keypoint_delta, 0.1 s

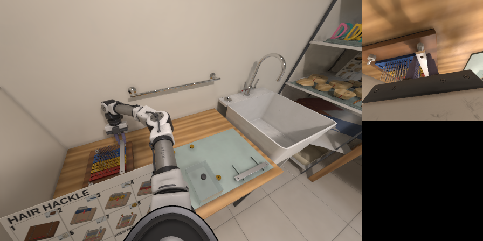R -357 581 462, 11 94 -33, 94 1 34, 21. Base. Camera 1418, 0 66 75, 100 0 0

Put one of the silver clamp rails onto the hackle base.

R500510500519500507479499492 B500500500
